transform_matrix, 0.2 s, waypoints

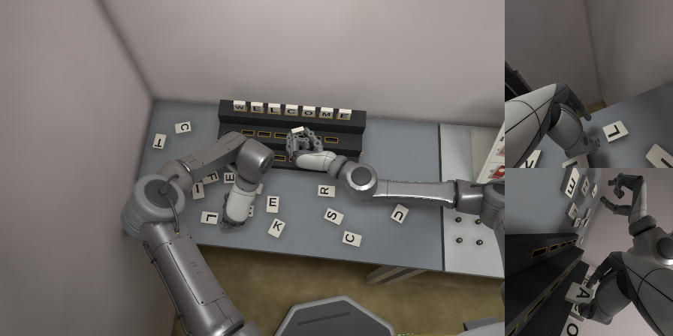R 685 21 993, 98 4 -22, -5 100 -2, 16, tips 15 29 134, 17 73 135, 7 48 68, -11 46 61. L 518 274 917, 11 34 -93, 95 -31 0, 19, tips 15 -26 134, 16 -76 135, 7 -47 80, -11 -44 71. Base. Camera 198 185 2088, 35 -1 -94, -19 -98 -6
right matrix: -0.217 -0.045 0.975 0.685 -0.034 0.999 0.039 0.021 -0.976 -0.025 -0.218 0.993; gripper: 0.016; thumb: 0.015 0.029 0.134; index: 0.017 0.073 0.135; middle: 0.007 0.048 0.068; ring: -0.011 0.046 0.061
left matrix: 0.295 0.949 0.108 0.518 0.886 -0.314 0.342 0.274 0.358 -0.005 -0.934 0.917; gripper: 0.019; thumb: 0.015 -0.026 0.134; index: 0.016 -0.076 0.135; middle: 0.007 -0.047 0.080; ring: -0.011 -0.044 0.071
base: 0.000 0.000 0.000

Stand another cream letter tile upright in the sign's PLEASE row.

right matrix: -0.310 0.212 0.927 0.692 0.067 0.977 -0.201 0.018 -0.948 0.000 -0.318 0.982; gripper: 0.001; thumb: 0.017 0.048 0.129; index: 0.019 0.054 0.130; ring: -0.011 0.045 0.061
left matrix: 0.295 0.949 0.109 0.517 0.886 -0.314 0.342 0.274 0.359 -0.004 -0.934 0.917; index: 0.016 -0.075 0.135
